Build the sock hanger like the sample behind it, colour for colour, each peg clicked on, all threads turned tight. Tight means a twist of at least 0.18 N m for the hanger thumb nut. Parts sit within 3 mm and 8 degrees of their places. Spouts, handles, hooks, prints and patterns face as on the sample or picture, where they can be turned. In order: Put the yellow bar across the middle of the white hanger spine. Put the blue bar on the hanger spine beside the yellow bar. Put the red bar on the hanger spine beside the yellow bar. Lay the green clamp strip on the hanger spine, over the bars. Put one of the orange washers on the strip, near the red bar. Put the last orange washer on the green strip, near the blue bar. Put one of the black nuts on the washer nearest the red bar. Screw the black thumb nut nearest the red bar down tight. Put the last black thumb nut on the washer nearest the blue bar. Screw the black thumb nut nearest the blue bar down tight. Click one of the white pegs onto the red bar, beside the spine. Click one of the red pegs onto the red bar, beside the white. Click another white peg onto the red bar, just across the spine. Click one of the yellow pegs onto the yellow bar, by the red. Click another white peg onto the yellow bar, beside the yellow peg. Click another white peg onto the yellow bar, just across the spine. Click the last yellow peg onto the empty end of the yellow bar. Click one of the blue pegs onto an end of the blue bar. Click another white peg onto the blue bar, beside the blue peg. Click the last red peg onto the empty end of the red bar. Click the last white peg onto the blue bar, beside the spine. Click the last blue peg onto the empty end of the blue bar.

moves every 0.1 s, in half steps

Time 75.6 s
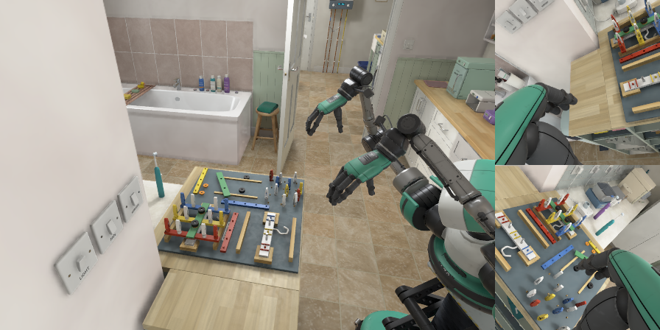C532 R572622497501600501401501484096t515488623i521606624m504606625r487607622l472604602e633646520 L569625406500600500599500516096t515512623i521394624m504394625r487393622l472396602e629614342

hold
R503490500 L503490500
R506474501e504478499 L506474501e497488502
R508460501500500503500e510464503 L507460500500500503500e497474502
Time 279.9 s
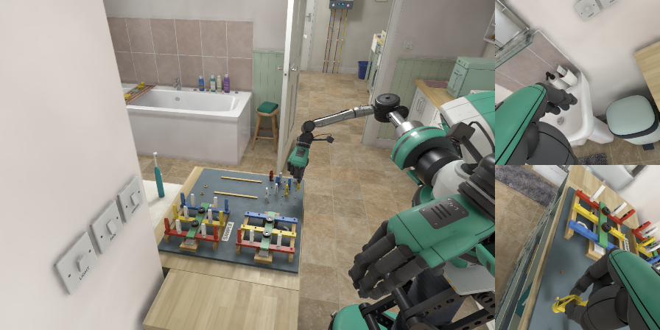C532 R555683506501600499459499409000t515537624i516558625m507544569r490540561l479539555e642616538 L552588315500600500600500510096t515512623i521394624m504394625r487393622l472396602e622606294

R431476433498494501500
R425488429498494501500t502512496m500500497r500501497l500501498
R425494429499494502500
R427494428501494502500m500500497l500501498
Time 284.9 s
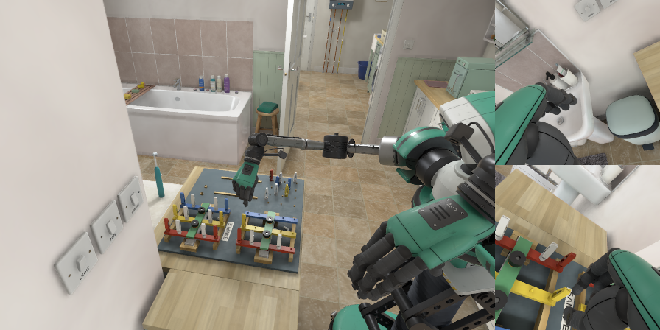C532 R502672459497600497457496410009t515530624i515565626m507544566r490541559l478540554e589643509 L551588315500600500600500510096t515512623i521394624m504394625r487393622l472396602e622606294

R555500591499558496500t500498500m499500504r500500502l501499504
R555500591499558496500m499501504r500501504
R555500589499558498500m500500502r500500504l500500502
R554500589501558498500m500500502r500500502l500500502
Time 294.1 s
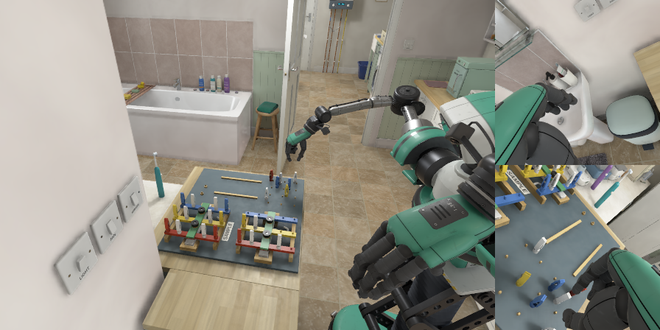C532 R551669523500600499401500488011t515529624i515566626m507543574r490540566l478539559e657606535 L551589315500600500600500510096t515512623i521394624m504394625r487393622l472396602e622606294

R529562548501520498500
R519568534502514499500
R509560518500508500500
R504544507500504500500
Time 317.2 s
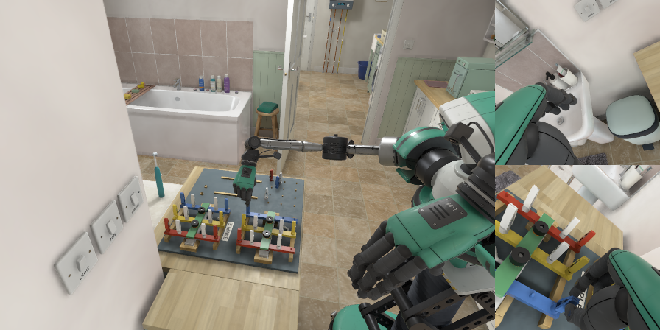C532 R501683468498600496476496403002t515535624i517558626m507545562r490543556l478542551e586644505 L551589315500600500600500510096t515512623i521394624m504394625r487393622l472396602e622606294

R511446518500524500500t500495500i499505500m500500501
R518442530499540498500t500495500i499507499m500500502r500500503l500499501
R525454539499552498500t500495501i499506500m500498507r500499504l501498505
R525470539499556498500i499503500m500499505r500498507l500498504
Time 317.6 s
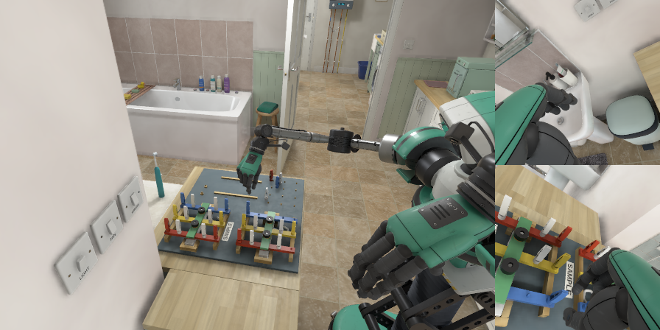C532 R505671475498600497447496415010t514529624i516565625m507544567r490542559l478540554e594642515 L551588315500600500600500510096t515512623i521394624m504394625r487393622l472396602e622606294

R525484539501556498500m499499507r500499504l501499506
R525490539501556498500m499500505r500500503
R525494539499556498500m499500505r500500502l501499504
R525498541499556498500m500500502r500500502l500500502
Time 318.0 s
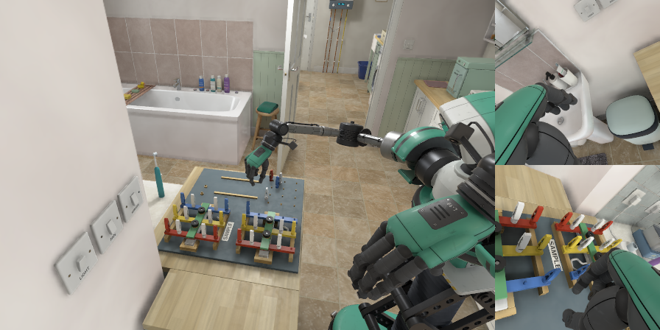C532 R510669482498600498420498440011t514528625i515565625m506543572r490542563l479539558e606639526 L551589315500600500600500510096t515512623i521394624m504394625r487393622l472396602e622606294

R525502541499556498500m500500502l500500501e548476533
R525504539499554498500r500499501
R522506538499554498500r500499501
R522510536501554498500
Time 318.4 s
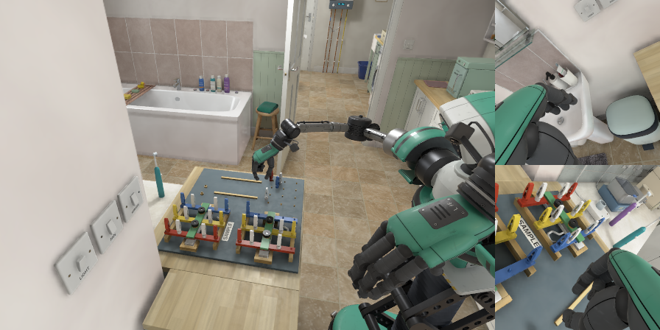C532 R515671491499600499402499481011t514528625i515565625m506543574r490541565l478539559e615635532 L551589315500600500600500510096t515512623i521394624m504394625r487393622l472396602e622606294

R522518536501552498500
R521528534499548498500r500500501
R519542532499544498500
R517552526499538498500
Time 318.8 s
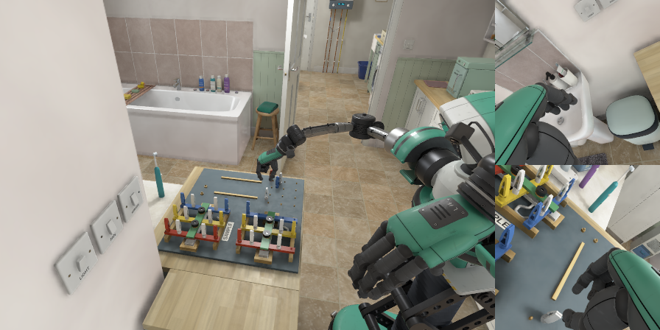C532 R520678499500600499401500516011t514528625i515565625m506543574r490540566l478539559e620634534 L551589315500600500600500510096t515512623i521394624m504394625r487393622l472396602e622606294

R511550518501524498500
R506540507501512498500
R501522502500504500500
R500508500
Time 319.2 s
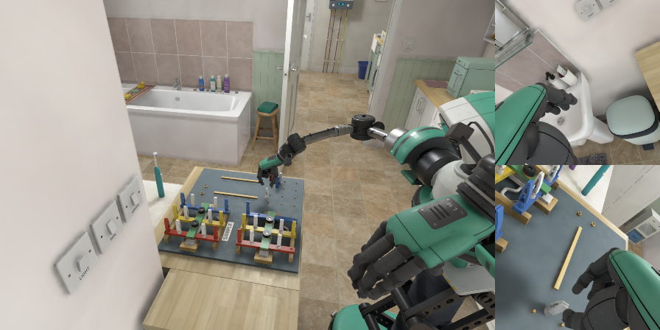C532 R521685500501600500403501524011t514528625i515565625m506543574r490540566l478539559e621635534 L551589315500600500600500510096t515512623i521394624m504394625r487393622l472396602e622606294

hold
hold
R500516500500502500500
R500532500t501504500i500497500
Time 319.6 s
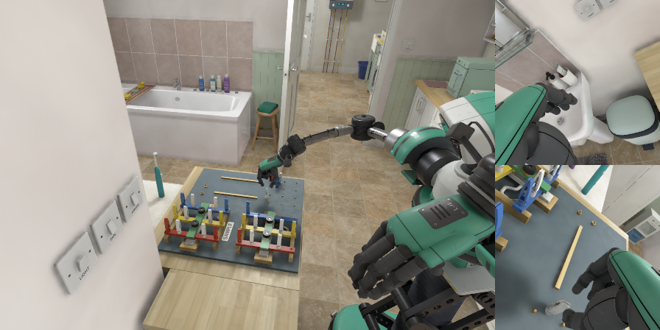C532 R521686500500600500403500525011t514528625i515565625m506543574r490540566l478539559e621635534 L551589315500600500600500510096t515512623i521394624m504394625r487393622l472396602e622606294

R500538500t500507500i500495500
R500530500i500495500
R500518500t500506500i500494500
Rt500506500i500494500
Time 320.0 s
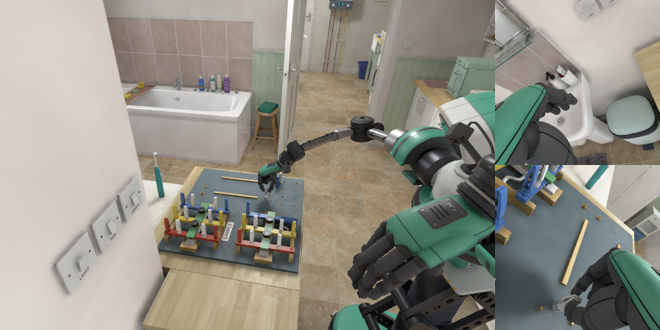C532 R521693500501600499403501525001t515536625i516559626m506543574r490540566l478539559e621637534 L551589315500600500600500510096t515512623i521394624m504394625r487393622l472396602e622606294

Rt500506500i501494500
Rt501504498i501496498
Rt501509496i501492496m500500498r500500498l501500498
Rt502513495i502488495m500500497r500500497
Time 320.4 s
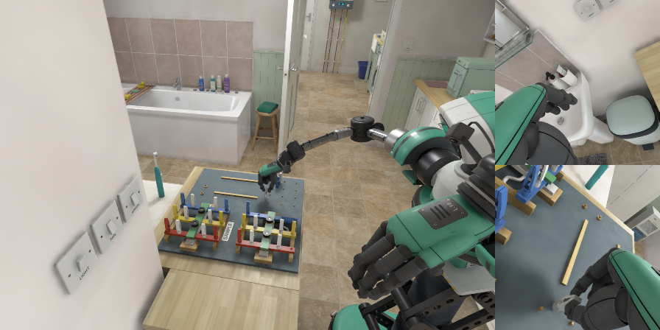C532 R521693500501600500403501525000t515537624i516558625m506544573r490540565l479539558e621637534 L551589315500600500600500510096t515512623i521394624m504394625r487393622l472396602e622606294

R500496500m500500497l501500497
R499480496500496500500m500500497r500500497
R499466490500490500500m500500497r500500497l501500498
R496466478500472500500m500500497l500500498
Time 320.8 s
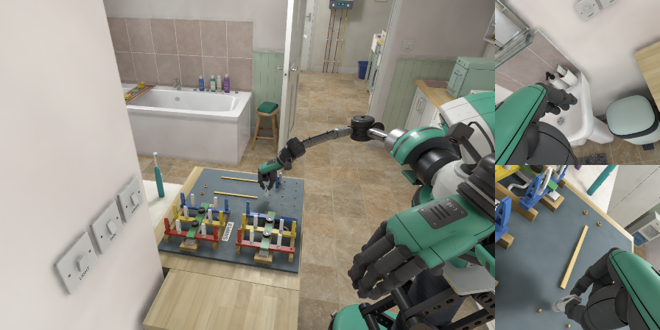C532 R521689499500600500402500522000t515537624i516558625m506544570r490540562l479539556e621636534 L551589315500600500600500510096t515512623i521394624m504394625r487393622l472396602e622606294

R491474465500454500500m500500497r500500497l500500498
R487480458498446501500
R489484457499444502500m500500497r500501497l500501498
R488486456499442502500
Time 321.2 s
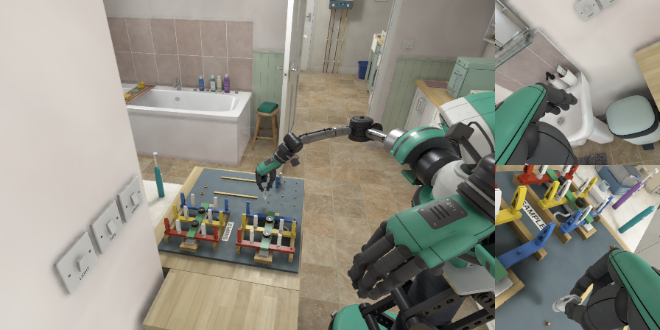C532 R518685491500600499401500485000t515537624i516558625m506544567r490540559l479540554e619637533 L551589315500600500600500510096t515512623i521394624m504394625r487393622l472396602e622606294

R488486456501440502500m500500497r500501498l500501498e474506488
R488486456499440502500
R488486456498442501500m500501498r500501498l500501499
R488486456500442500500
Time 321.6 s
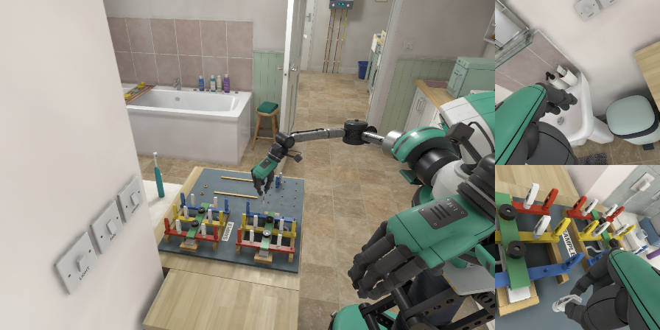C532 R516681480500600498420499440000t515537624i516558625m506545564r490542557l478541552e612639530 L551589315500600500600500510096t515512623i521394624m504394625r487393622l472396602e622606294

R488486456501440502500
R489488457499440502500
R487488458499442502500
R489490457499446502500
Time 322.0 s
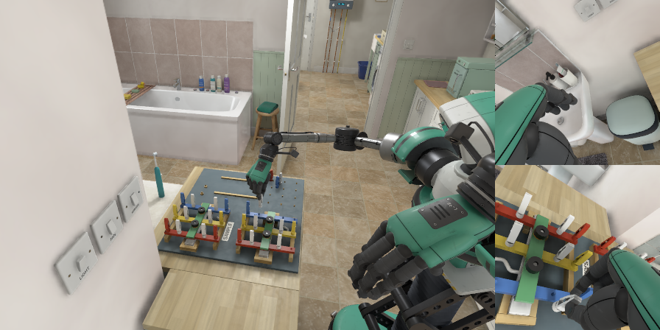C532 R513679471499600497453497412000t515537624i516558625m506545564r490542556l478541551e602643522 L551589315500600500600500510096t515512623i521394624m504394625r487393622l472396602e622606294

R490496461500450500500
R493504473500462500500
R495510483500476500500
R498508492501488502500
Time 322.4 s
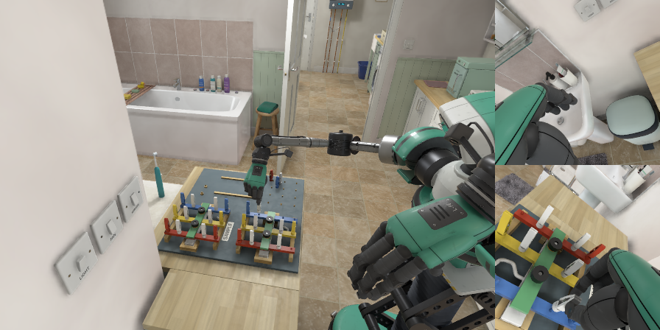C532 R511680465500600497476497403000t515537624i516558625m506545564r490542556l478541551e593644514 L551589315500600500600500510096t515512623i521394624m504394625r487393622l472396602e622606294

hold
hold
hold
R500502500504500499500
R501506502506500498500
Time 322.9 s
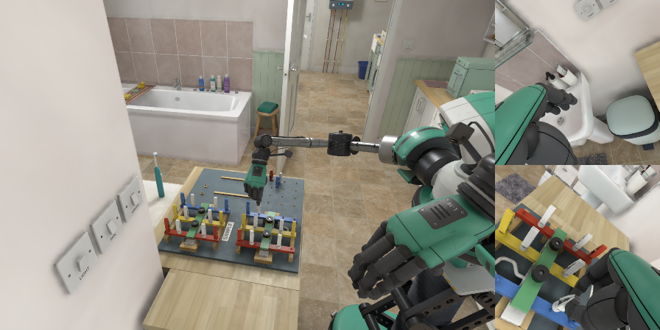C532 R511680465500600498477498403000t515537624i516558625m506545564r490542556l478541551e593644514 L551589315500600500600500510096t515512623i521394624m504394625r487393622l472396602e622606294

R502506501
R502508501
R500510500
R500510500
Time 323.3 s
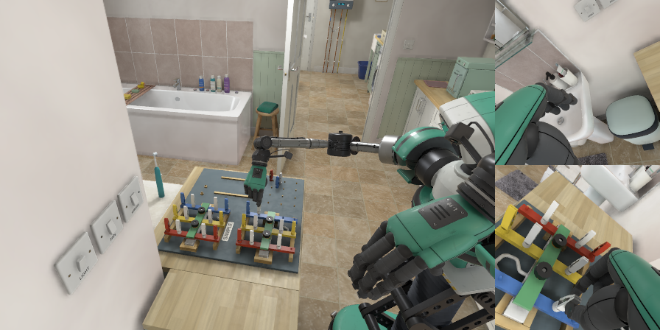C532 R512682466500600499477499403000t515537624i516558625m506545564r490542556l478541551e593645513 L551589315500600500600500510096t515512623i521394624m504394625r487393622l472396602e622606294

hold
hold
hold
R501506502t502516494i503485494m500500499r499501500
R501512502500502500500t502517494i503484494
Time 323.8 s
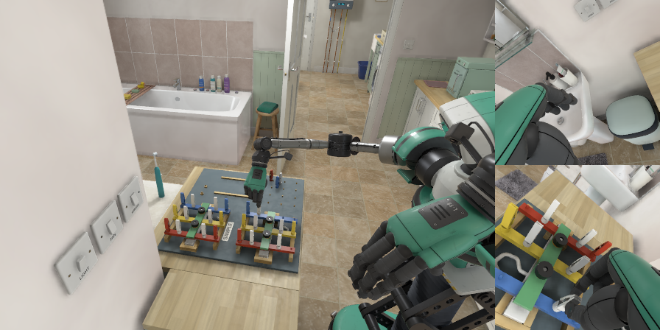C532 R512683466500600499477499403000t515537624i516558625m506545563r490542556l478541551e593645513 L551589315500600500600500510096t515512623i521394624m504394625r487393622l472396602e622606294

R501516502
R501518504
R501522504
R501528504e502500501
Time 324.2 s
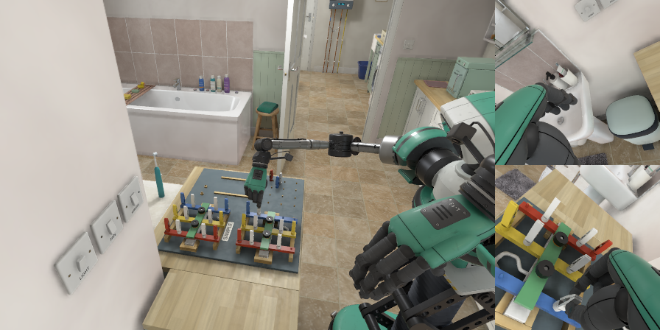C532 R512684466499600499476499403000t515538624i517558625m506545563r489543556l478541551e594646514 L552588315500600500600500510096t515512623i521394624m504394625r487393622l472396602e622606294

R499530504
R500532506
hold
R501526504
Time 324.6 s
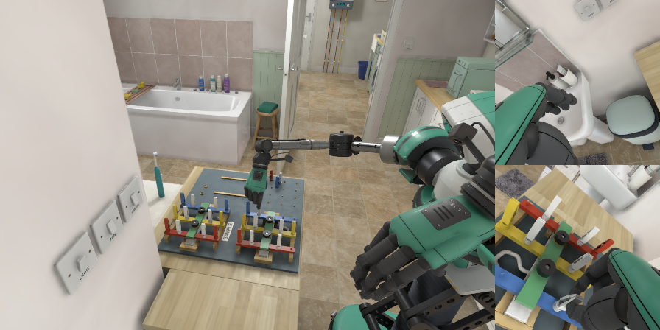C532 R512685466499600499476498403000t514538624i517558625m506545563r489543556l478541551e594645514 L552589315500600500600500510096t515512623i521394624m504394625r487393622l472396602e622606293

hold
hold
R501514502501500498500t502512496i501487496
R500502500500500500500t500504499i500496499
R500500500t500499500i500501500
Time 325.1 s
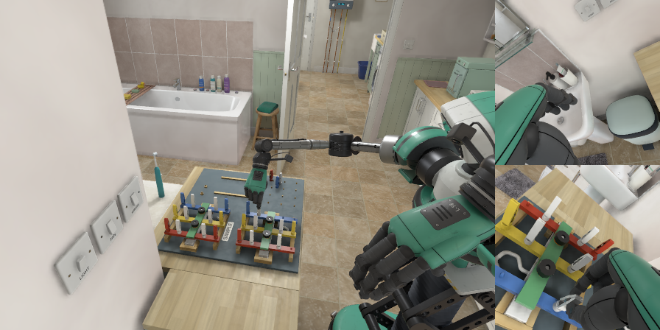C532 R512685466499600499476498403000t514537624i516558626m506545563r489543556l478541551e594645514 L552589315500600500600500510096t515512623i521394624m504394625r487393622l472396602e622606293

R500496500t501500500i501500500
R500480500t501500500i501500500
R501460502500502500500t500499500i500501500
R504438515500514500500t500496500i500504500
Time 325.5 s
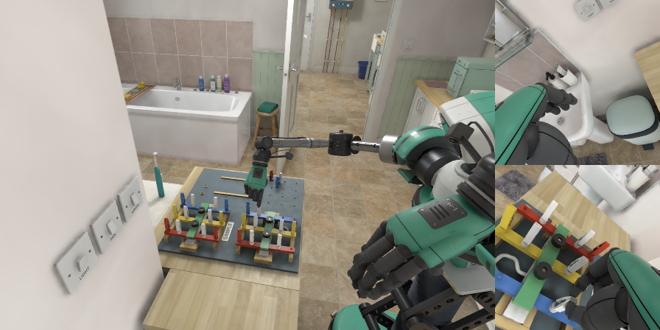C532 R512681466499600499475498403001t514536624i517559626m506545563r489543556l478541551e594644515 L551589315500600500600500510096t515512623i521394624m504394625r487393622l472396602e622606294

R509430533500528500500t500492500i499506500m500499505r500499502l500499502
R513446550500540500500t501493500i499504500m500499504r500498506l501498505
R516472562499550498500m500499508r500499504l500499504
R517490566499554498500i499501500
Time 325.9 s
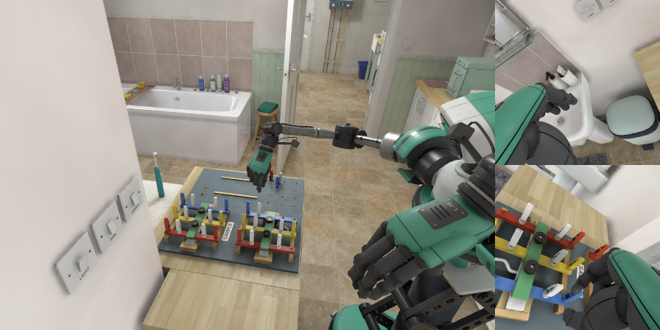C532 R514670476499600499449499414010t515529624i516565626m506544568r490541561l478540555e602640523 L551589315500600500600500510096t515512623i521394624m504394625r487393622l472396602e622606293

R515496566500556500500m500501504r500500502l500500502
R515500566500556500500m500500502
R517500566499556498500m500500502
R517498564499556498500r500500502l501500502
